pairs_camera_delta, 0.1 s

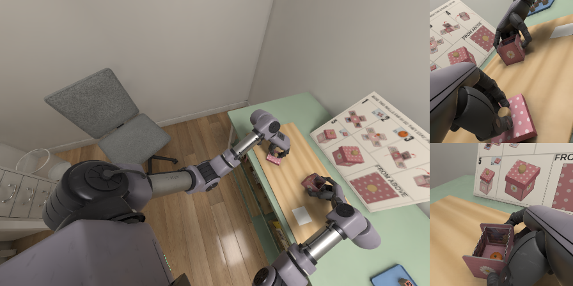R 444 189 643, -40 -9 91, 82 -48 31, 36, tips 15 13 115, 24 81 119, 5 45 62, -12 43 56, -28 40 51. L 300 57 701, 10 59 80, -93 -24 29, 11, tips 15 -34 124, 22 -60 125, 5 -59 125, -11 -40 59, -27 -38 54. Base. Camera 680, 0 -50 -87

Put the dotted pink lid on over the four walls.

R: position x=-1 y=+1 z=+1 rotation rx=-0.1 ry=-0.1 rz=+0.0 grip=-15 thumb thumb_x=+1 thumb_y=+8 thumb_z=-1 index index_x=+0 index_y=-8 index_z=-1 middle middle_x=+0 middle_y=+0 middle_z=+1 ring ring_x=+0 ring_y=+0 ring_z=+0 little little_x=+0 little_y=+0 little_z=+0 | L: position x=+0 y=-1 z=-2 grip=-11 thumb thumb_x=+2 thumb_y=-16 thumb_z=-6 index index_x=-1 index_y=+9 index_z=-3 middle middle_x=+0 middle_y=+7 middle_z=-4 ring ring_x=+0 ring_y=-1 ring_z=-2 little little_x=+0 little_y=-1 little_z=-1 | base forward=+0 left=+0 turn_left=+0.0
